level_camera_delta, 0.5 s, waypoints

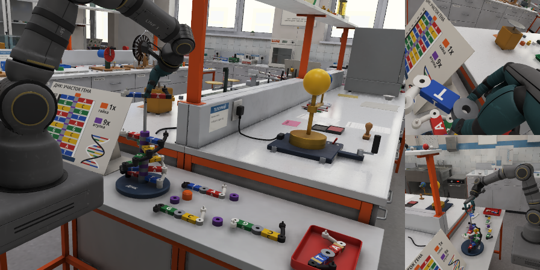R -156 176 1048, -41 91 -5, -13 -1 99, 16, tips 13 19 104, 13 58 105, 5 38 53. Base. Camera 487, 2 27 96, 100 -7 0

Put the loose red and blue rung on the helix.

R499564500500500500485t500512498i502489497m500500500 B500500500
